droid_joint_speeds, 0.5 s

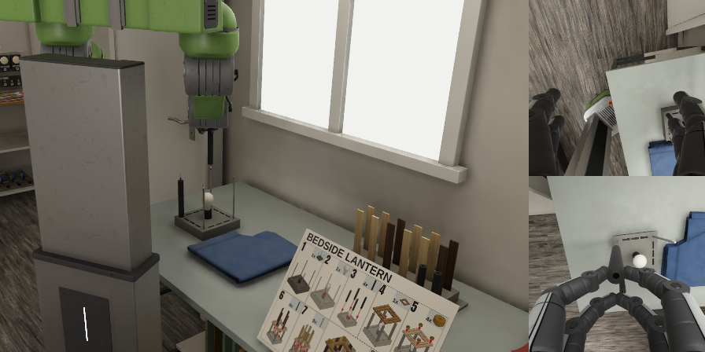R joints -26 47 39 20 131 133 -81, 619 70 343, 0 0 -100, -53 -85 -1, 12, tips 19 -14 145, 18 14 145, -18 4 146, -18 -6 146. L joints 30 -4 86 36 109 161 -143, 470 423 339, 0 -1 -100, 75 -66 0, 126, tips 18 74 147, 18 -74 147, -18 -74 147, -18 74 147. Torso joints 835. Base. Camera -1012 -714 826, 89 30 -34, 34 -94 4

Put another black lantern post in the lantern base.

[-0.01, 0.01, -0.06, 0.01, 0.02, -0.05, 0.03, 1.00, 0.000, 0.000, 0.000, 0.000, 0.000, 0.000, 0.000, 0.000, 0.000, 0.000, 0.000, 0.000, 0.00, 0.00, 0.00, 0.00, 0.00, 0.00, 0.00, 0.00, 0.000, 0.000, 0.000, 0.000, 0.000, 0.000, 0.000, 0.000, 0.000, 0.000, 0.000, 0.000, 0.000, 0.000, 0.000, 0.000]
